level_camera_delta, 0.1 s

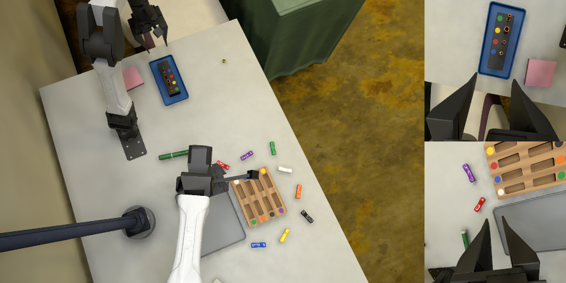R 33 944 161, 18 97 17, 30 11 -95, 23. L -185 945 594, 16 95 -26, -92 5 -39, 59. Camera 1061, 0 96 28, 100 0 0

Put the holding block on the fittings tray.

R500500500 L499493501501500500500
